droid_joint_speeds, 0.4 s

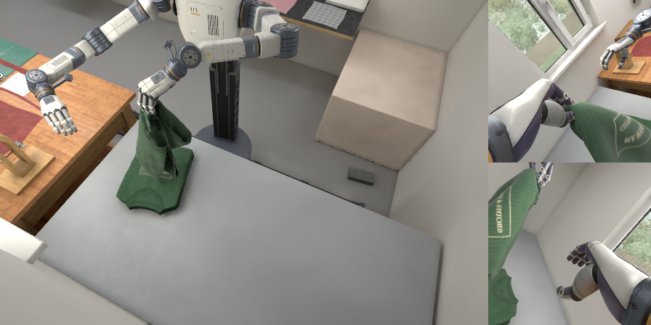R joints 60 42 -37 49 123 -63 -75, 730 -316 401, 38 51 -77, 45 62 64, 61, tips 15 9 124, 21 84 125, 4 85 125, -13 85 122, -28 87 109. L joints 112 28 -100 88 83 -38 31, 659 -10 548, 26 -22 -94, -73 60 -34, 2, tips 15 -35 126, 22 -52 126, 4 -52 127, -13 -47 122, -28 -49 109. Torso joints 872. Base. Camera 1251 461 1299, -53 -12 -84, -27 96 4

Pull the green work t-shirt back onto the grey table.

[0.00, 0.00, -0.01, 0.05, -0.02, 0.03, 0.03, 0.37, 0.000, 0.000, 0.000, 0.000, 0.000, 0.000, 0.000, 0.000, 0.000, 0.000, 0.000, 0.000, 0.000, 0.000, 0.000, -0.01, 0.04, 0.00, 0.01, 0.01, 0.01, -0.02, 1.00, 0.000, 0.000, 0.000, 0.000, 0.000, 0.000, 0.000, 0.000, 0.000, 0.000, 0.000, 0.000, 0.000, 0.000, 0.000, 0.000, 0.009, 0.058, -0.001]
